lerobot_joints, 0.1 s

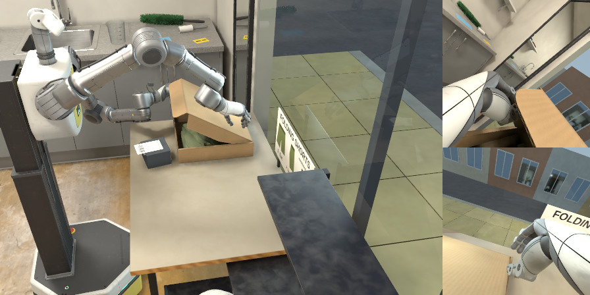R joints 120 32 -146 80 -113 10 -58, 781 -127 185, 18 30 -94, 97 -19 13, 32, tips 15 27 134, 25 75 136, 7 75 135, -12 76 131. L joints 9 23 -33 117 -52 -69 155, 621 232 179, 96 -26 -9, -27 -96 1, 0, tips 17 -41 135, 25 -55 136, 6 -57 134, -11 -63 130. Torso joints 756. Base. Camera 351 -1647 1139, 19 80 -57, 97 -23 0
{"right_j1.pos": 120.2, "right_j2.pos": 32.5, "right_j3.pos": -146.4, "right_j4.pos": 80.1, "right_j5.pos": -112.9, "right_j6.pos": 10.3, "right_j7.pos": -58.1, "right_grip.pos": 31, "right_thumb_x.pos": 14.6, "right_thumb_y.pos": 26.7, "right_thumb_z.pos": 134.3, "right_index_x.pos": 25.1, "right_index_y.pos": 74.9, "right_index_z.pos": 135.8, "right_middle_x.pos": 6.6, "right_middle_y.pos": 74.9, "right_middle_z.pos": 135.2, "right_ring_x.pos": -11.6, "right_ring_y.pos": 75.7, "right_ring_z.pos": 131.3, "left_j1.pos": 8.6, "left_j2.pos": 23.3, "left_j3.pos": -33.4, "left_j4.pos": 116.9, "left_j5.pos": -52.3, "left_j6.pos": -68.8, "left_j7.pos": 155.2, "left_grip.pos": 0, "left_thumb_x.pos": 16.9, "left_thumb_y.pos": -41.0, "left_thumb_z.pos": 134.8, "left_index_x.pos": 25.1, "left_index_y.pos": -55.5, "left_index_z.pos": 135.8, "left_middle_x.pos": 6.5, "left_middle_y.pos": -57.2, "left_middle_z.pos": 133.6, "left_ring_x.pos": -11.4, "left_ring_y.pos": -62.9, "left_ring_z.pos": 130.4, "t1.pos": 755.9, "forward.pos": 0.0, "left.pos": 0.0, "turn_left.pos": 0.0}

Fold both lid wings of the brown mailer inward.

{"right_j1.pos": 116.0, "right_j2.pos": 33.8, "right_j3.pos": -144.0, "right_j4.pos": 73.3, "right_j5.pos": -88.1, "right_j6.pos": 9.1, "right_j7.pos": -91.8, "right_grip.pos": 31, "right_thumb_x.pos": 14.7, "right_thumb_y.pos": 26.3, "right_thumb_z.pos": 134.1, "right_index_x.pos": 25.1, "right_index_y.pos": 75.4, "right_index_z.pos": 135.6, "right_middle_x.pos": 6.8, "right_middle_y.pos": 75.7, "right_middle_z.pos": 135.1, "right_ring_x.pos": -11.6, "right_ring_y.pos": 75.7, "right_ring_z.pos": 131.3, "left_j1.pos": 8.6, "left_j2.pos": 23.3, "left_j3.pos": -33.4, "left_j4.pos": 116.9, "left_j5.pos": -52.3, "left_j6.pos": -68.7, "left_j7.pos": 155.2, "left_grip.pos": 0, "left_thumb_x.pos": 14.9, "left_thumb_y.pos": -52.0, "left_thumb_z.pos": 130.8, "left_index_x.pos": 22.6, "left_index_y.pos": -44.4, "left_index_z.pos": 130.9, "left_middle_x.pos": 6.3, "left_middle_y.pos": -55.8, "left_middle_z.pos": 133.2, "left_ring_x.pos": -11.4, "left_ring_y.pos": -62.7, "left_ring_z.pos": 130.3, "t1.pos": 755.7, "forward.pos": 0.2, "left.pos": -0.2, "turn_left.pos": 0.0}
